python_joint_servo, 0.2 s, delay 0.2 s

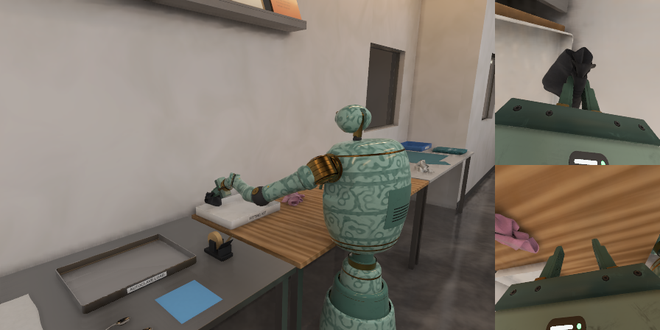R joints 45 52 -35 118 117 -121 -5, 429 -244 142, 4 25 -97, -99 -8 -7, 54. L joints 61 24 -37 55 31 -49 -47, 778 329 141, 84 11 -54, 53 7 84, 16. Torso joints 324. Base. Camera -738 1227 706, 78 -59 -22, -60 -80 -1
right.servo_j([0.783, 0.905, -0.610, 2.054, 2.034, -2.114, -0.085])
right.gripper.move(0.054)
left.servo_j([1.070, 0.416, -0.653, 0.954, 0.533, -0.859, -0.815])
left.gripper.move(0.016)
torso.move(0.324)
base.move(0.000, 0.000, 0.000)

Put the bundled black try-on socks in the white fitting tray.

left.servo_j([1.075, 0.357, -0.686, 0.764, 0.399, -0.627, -0.831])
left.gripper.move(0.009)
